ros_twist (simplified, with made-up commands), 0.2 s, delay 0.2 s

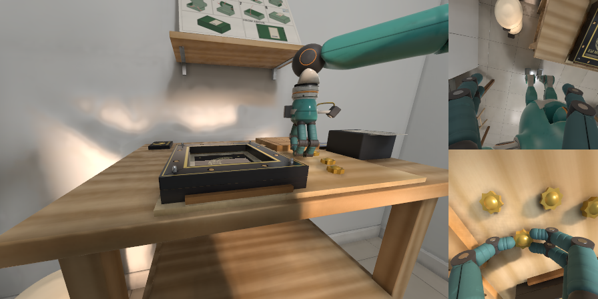R 472 -371 816, -1 0 -100, -86 50 1, 19, tips 0 -20 129, 12 17 131, -12 15 130. L 359 192 1070, 0 0 -100, 0 -100 0, 126, tips 0 75 145, 12 -74 147, -12 -74 147. Base. Camera 178 -35 924, 91 -36 -22, -37 -93 0

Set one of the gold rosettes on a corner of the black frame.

right_twist: {linear: {x: 0.062, y: 0.119, z: 0.104}, angular: {x: 0.00, y: -0.01, z: 1.01}}
right_gripper: {position: 0.005}
right_thumb: {thumb_x: 0.000, thumb_y: 0.000, thumb_z: 0.000}
right_index: {index_x: 0.000, index_y: 0.000, index_z: 0.000}
right_middle: {middle_x: 0.000, middle_y: 0.000, middle_z: 0.000}
left_twist: {linear: {x: 0.000, y: 0.000, z: 0.000}, angular: {x: 0.00, y: 0.00, z: 0.00}}
left_gripper: {position: 0.126}
left_thumb: {thumb_x: 0.000, thumb_y: 0.000, thumb_z: 0.000}
left_index: {index_x: 0.000, index_y: 0.000, index_z: 0.000}
left_middle: {middle_x: 0.000, middle_y: 0.000, middle_z: 0.000}
cmd_vel: {linear: {x: 0.000, y: 0.000}, angular: {z: 0.00}}
